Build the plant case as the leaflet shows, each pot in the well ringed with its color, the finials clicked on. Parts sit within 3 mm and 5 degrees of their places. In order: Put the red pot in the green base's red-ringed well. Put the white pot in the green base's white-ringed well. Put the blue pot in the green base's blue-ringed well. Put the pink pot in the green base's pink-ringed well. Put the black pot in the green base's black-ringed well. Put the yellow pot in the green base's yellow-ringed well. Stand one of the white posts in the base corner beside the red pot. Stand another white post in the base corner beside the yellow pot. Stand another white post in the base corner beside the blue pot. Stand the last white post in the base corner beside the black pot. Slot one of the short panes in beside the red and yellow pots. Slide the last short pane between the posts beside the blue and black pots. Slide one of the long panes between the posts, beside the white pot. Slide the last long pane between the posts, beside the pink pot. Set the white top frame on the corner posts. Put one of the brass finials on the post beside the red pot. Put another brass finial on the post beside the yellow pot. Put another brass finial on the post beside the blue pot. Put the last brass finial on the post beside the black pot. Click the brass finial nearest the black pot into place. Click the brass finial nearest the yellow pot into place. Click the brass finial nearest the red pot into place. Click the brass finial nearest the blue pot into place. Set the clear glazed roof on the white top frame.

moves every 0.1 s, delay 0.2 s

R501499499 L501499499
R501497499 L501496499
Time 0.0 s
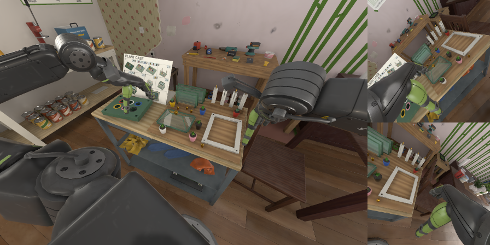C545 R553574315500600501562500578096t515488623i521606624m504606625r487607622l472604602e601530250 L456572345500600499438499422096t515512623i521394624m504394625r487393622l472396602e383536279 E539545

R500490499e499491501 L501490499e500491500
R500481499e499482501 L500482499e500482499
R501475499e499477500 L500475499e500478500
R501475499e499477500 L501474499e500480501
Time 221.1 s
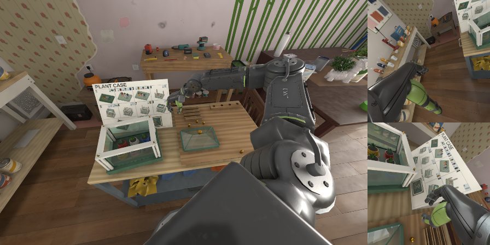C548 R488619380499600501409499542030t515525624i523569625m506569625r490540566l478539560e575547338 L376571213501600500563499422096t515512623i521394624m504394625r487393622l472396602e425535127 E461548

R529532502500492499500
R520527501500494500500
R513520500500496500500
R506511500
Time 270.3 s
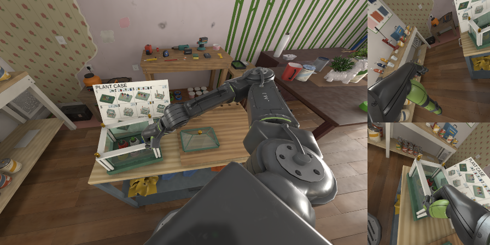C548 R466617320496600491408500540000t535565602i521542564m506540564r490538559l478537555e560555344 L376572213501600500563499422096t515512623i521394624m504394625r487393622l472396602e425535127 E461548

R501519500
R503521500
R505520500m500500502
Rm500500503
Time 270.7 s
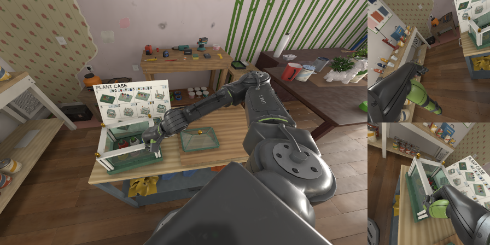C548 R464620321494600494409497541000t535565602i521542564m505540562r490538558l478537555e559559345 L376572213501600500563500422096t515512623i521394624m504394625r487393622l472396602e425535128 E461548

hold
Rm500500504r499500502
hold
R506521499
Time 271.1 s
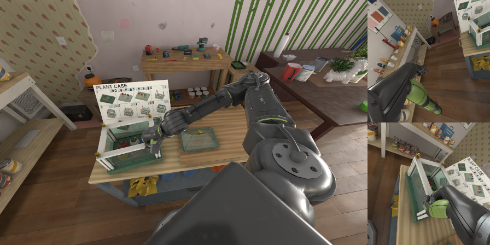C548 R464620321494600496409496541000t535565602i521542564m505540561r490538557l478537555e559559345 L376572213501600500563500422096t515512623i521394624m504394625r487393622l472396602e424535128 E461548

R505515500m500500505r500500502
R506504500495501497500
R504491500m500501505r500500502
R501478500e500485500
R489473497m500501500r500500499e488483504
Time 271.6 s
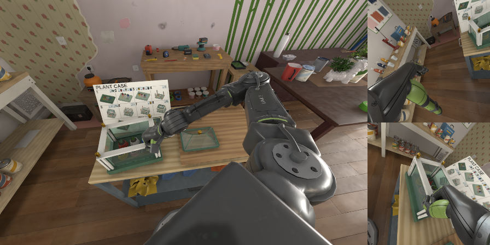C548 R465620321495600495409498542000t535565602i521542564m505540564r490538559l478537555e559559345 L376572213501600500563500422096t515512623i521394624m504394625r487393622l472396602e425535128 E461548

R473480491m500500497e467488508
R460490487
R453496485
R451499485
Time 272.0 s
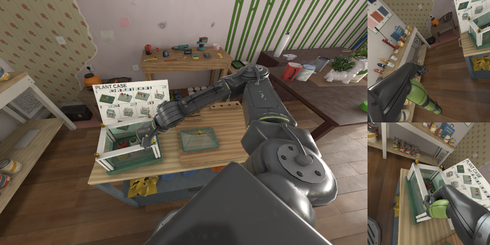C548 R459611318496600492409500542000t535565602i521542564m505541566r490538559l478537555e552553346 L376572213501600500563499422096t515512623i521394624m504394625r487393622l472396602e424535127 E461548

R452500486
R454499486e448499493
R455498486
R457498487
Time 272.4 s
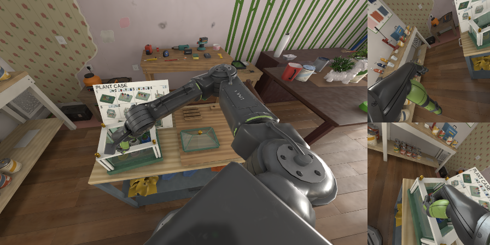C548 R439611312497600491409501542000t535565602i521542564m505540564r490538559l478537555e529554346 L376573213501600500563499422096t515512623i521394624m504394625r487393622l472396602e425535127 E461548

R462499487
R469500490
R477501493
R484506495e484503492
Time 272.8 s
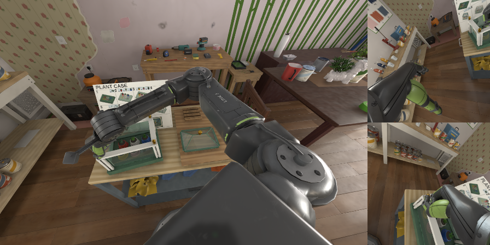C548 R420611305497600491409501542000t535565602i521542564m505540564r490538559l478537555e509554341 L376573213501600500563499422096t515512623i521394624m504394625r487393622l472396602e425535127 E461548

R491514497e489506494
R497520498
R500523499
R501521500
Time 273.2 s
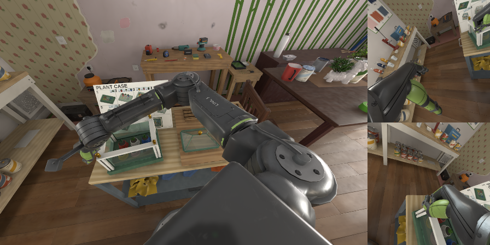C548 R411614303496600491409500542000t535565602i521542564m505540564r490538559l478537555e501557338 L377573213501600500563499422096t515512623i521394624m504394625r487393622l472396602e426535127 E461548

R502520500
R504522500
R505521500
hold
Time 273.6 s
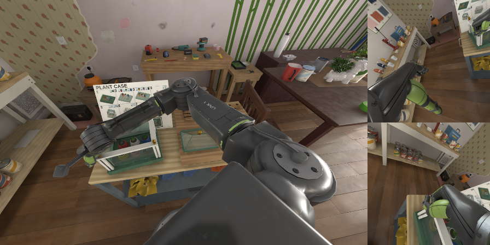C548 R409620303494600493409497541000t535565602i521542564m505540563r490537558l478537555e500561337 L376573213501600500563500422096t515512623i521394624m504394625r487393622l472396602e425535127 E461548

Rm500500502
R505521500r500501502
hold
R505514500m500500503
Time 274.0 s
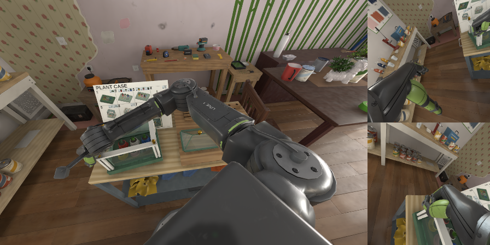C548 R409620304493600495409496541000t535565602i521542564m505540562r490537557l478537555e499561337 L376573213501600500563500422096t515512623i521394624m504394625r487393622l472396602e425535128 E461548

R505503500r499501503
R503489502e503488503
R501474505r499500502
R497470517m500500499r500499500
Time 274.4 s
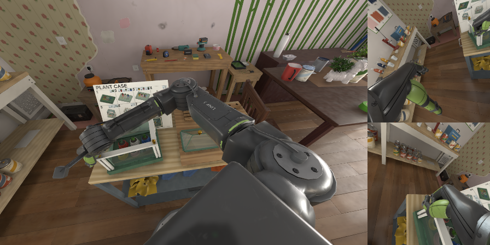C548 R410620303496600493409499542000t535565602i521542564m505540565r490538559l478537555e500561337 L376573213501600500563499422096t515512623i521394624m504394625r487393622l472396602e425535127 E461548

R492482534r500499499
R488493547499500500500
R485498552
R485499551r500500499e498501499
